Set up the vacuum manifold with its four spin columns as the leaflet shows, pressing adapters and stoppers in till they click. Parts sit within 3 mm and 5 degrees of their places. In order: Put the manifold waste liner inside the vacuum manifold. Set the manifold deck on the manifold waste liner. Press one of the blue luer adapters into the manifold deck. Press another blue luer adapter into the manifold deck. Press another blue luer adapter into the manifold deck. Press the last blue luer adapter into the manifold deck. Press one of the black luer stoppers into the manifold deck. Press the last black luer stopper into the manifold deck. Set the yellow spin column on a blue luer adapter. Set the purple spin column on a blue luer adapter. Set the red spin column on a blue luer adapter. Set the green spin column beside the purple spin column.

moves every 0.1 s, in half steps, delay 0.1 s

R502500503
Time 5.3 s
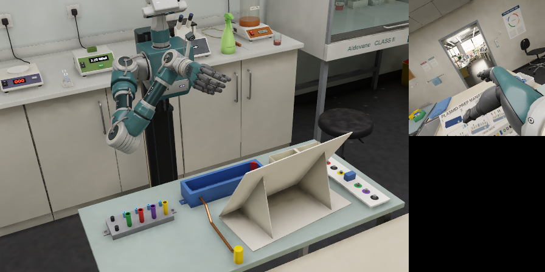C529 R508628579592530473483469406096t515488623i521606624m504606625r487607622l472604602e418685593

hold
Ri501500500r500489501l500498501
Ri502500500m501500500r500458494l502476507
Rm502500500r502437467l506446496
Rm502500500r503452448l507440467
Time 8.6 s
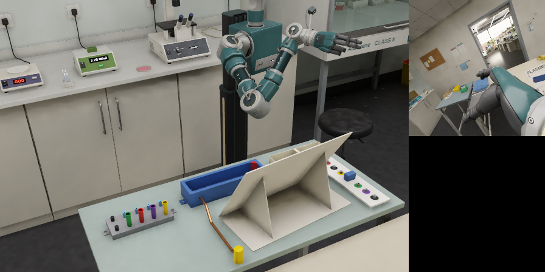C529 R634628659595530493502469405096t515488623i524605624m506606625r490540567l478539560e543685654

B500518504
B500509502
hold
hold
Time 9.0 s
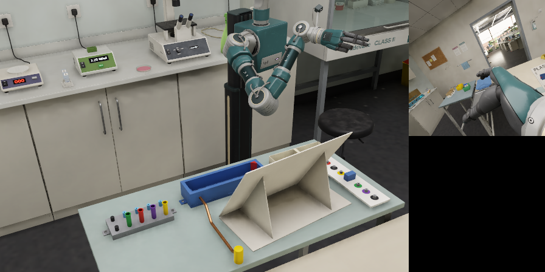C529 R639628664595530494503469405096t515488623i524605624m506606625r490540567l478539560e548685657

hold
hold
hold
R493496500492494507500t500503501i500494501m500497500
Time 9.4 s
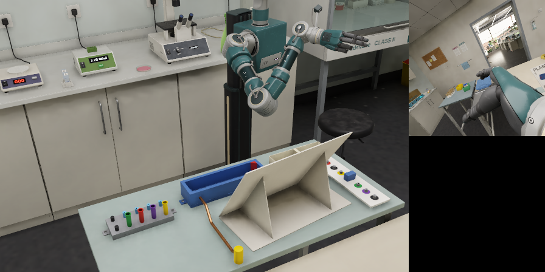C529 R638628663595530494503469405096t515488623i524605624m506606625r490540567l478539560e548685657

R483496491483488515500t500508501i500489501m500492500
R470508485471480522500t500512501i500486500m500488500
R464524482463474528500t500512500i500488500m500488500
R460538479461472532500t500511500i500488500m500488500
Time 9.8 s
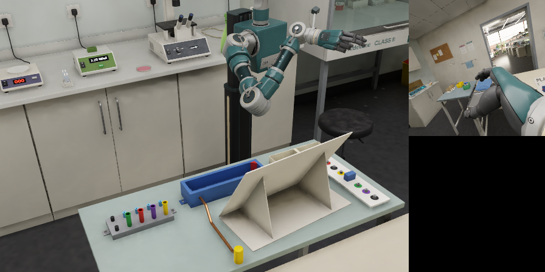C529 R634630660592540498517457411080t515498624i524591625m506596625r490540567l478539560e540683654

R460546479461470532500t500512500i500487500m500488500e377482491
R457552479461470532500t500514500i500488500m500488500
R456556477461470532500t500512500i500488500m500488500
R456560477461470532500t500510500i500495500m500488500
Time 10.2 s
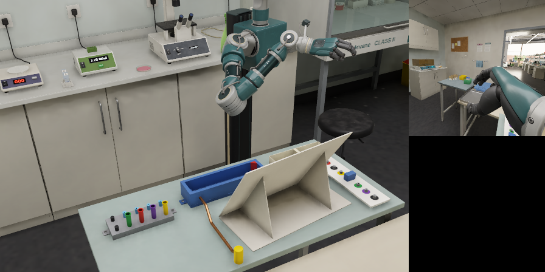C529 R625641655580560501545441433049t515514624i524576625m506580625r490540567l478539560e516680652

R456564477461470532500t500509500i500496500m500495500
R454566476460470530500t500503500i500498500m500495500
R454568476460470530500t500503500
R452570477461470532500t500505499i500497499m500496499r500500499l501500499
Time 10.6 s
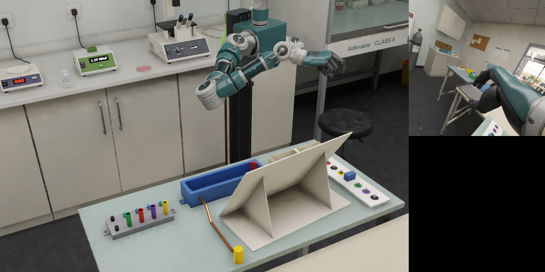C529 R614657648563577495572439467032t515523624i524570625m506570625r490540567l478539560e492673656

R452574477461470532500t500501500i500499500m500499500l501500500
R452576477459470533500
R452580477459472533500t500499500
R452582477459470533500i500501500
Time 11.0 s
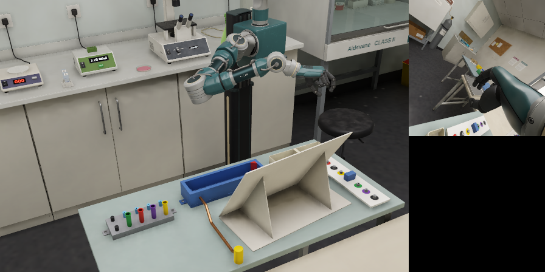C529 R603673642546587482588453500030t515524624i524569625m506569625r490540566l479539560e483669660

R449584476461470532500
R448590475461470532500
R449592476460470530500
R449594476460472530500
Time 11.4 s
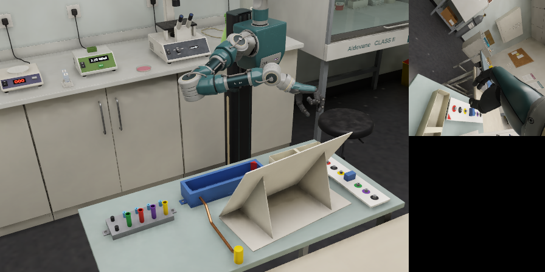C529 R592692635532588465593478529030t515524624i524570625m506569625r490540566l479539560e477668663

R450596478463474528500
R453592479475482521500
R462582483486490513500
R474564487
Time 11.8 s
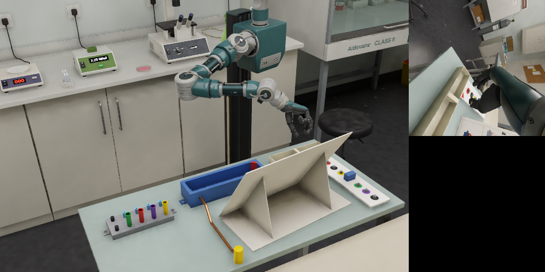C529 R583709630525585453590498543030t515524624i524570625m506569625r490540566l479539560e474668666

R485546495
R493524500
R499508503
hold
